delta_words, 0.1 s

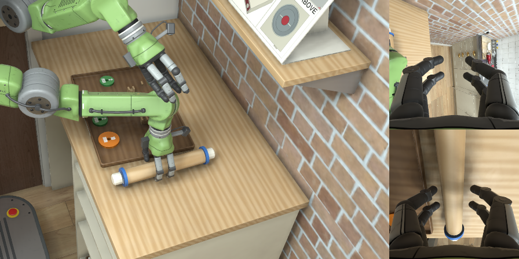R 40 1232 1064, 3 100 1, 42 0 -91, 63, tips 19 -40 147, 18 39 146, -18 39 147, -18 -39 146. L 54 840 952, 64 67 -39, 23 -65 -73, 41, tips 19 28 146, 18 -28 147, -18 -28 146, -18 28 146. Base. Camera 1272, 8 71 70, 99 -12 0

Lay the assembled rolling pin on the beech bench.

R up 31 near 1 tipaway 0 open 2t500499500i500502500m500502500r500498500 L right 0 open 1t500500500i500500500m500500500r500500500 B500500500
